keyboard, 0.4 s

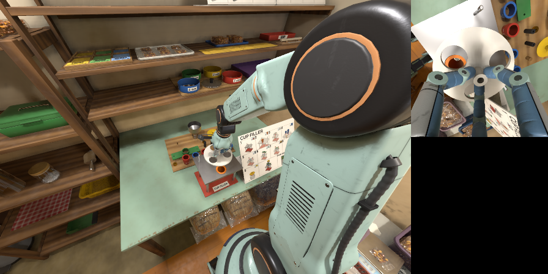R 62 517 436, -7 98 19, 46 -14 88, 16, tips 0 -16 146, 13 8 146, -14 8 147. Base. Head -24 44. Camera 1576, 0 70 72, 100 0 0

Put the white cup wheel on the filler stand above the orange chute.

> f22 x15
